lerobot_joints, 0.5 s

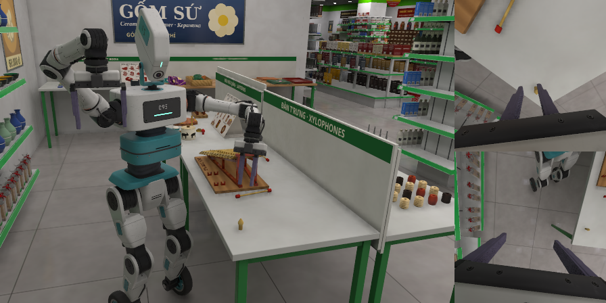R joints -16 138 27 70 -47 106 -145, 419 -429 447, 0 0 -100, 50 87 0, 128. L joints 84 29 -80 77 89 -76 -17, 586 87 148, 15 -31 -94, 89 45 -1, 38. Torso joints 384. Base. Camera 1503 -956 739, -67 68 -31, 71 71 2
{"right_j1.pos": -16.5, "right_j2.pos": 138.0, "right_j3.pos": 26.8, "right_j4.pos": 70.2, "right_j5.pos": -46.6, "right_j6.pos": 105.9, "right_j7.pos": -144.7, "right_grip.pos": 100, "left_j1.pos": 84.2, "left_j2.pos": 28.8, "left_j3.pos": -80.2, "left_j4.pos": 76.8, "left_j5.pos": 89.5, "left_j6.pos": -76.2, "left_j7.pos": -16.6, "left_grip.pos": 29, "t1.pos": 383.6, "forward.pos": 0.0, "left.pos": 0.0, "turn_left.pos": 0.0}

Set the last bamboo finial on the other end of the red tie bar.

{"right_j1.pos": -16.5, "right_j2.pos": 138.1, "right_j3.pos": 26.8, "right_j4.pos": 70.2, "right_j5.pos": -46.5, "right_j6.pos": 106.0, "right_j7.pos": -144.7, "right_grip.pos": 100, "left_j1.pos": 79.7, "left_j2.pos": 6.1, "left_j3.pos": -79.1, "left_j4.pos": 44.9, "left_j5.pos": 87.3, "left_j6.pos": -68.5, "left_j7.pos": -29.3, "left_grip.pos": 29, "t1.pos": 383.6, "forward.pos": -0.3, "left.pos": 0.0, "turn_left.pos": 0.0}
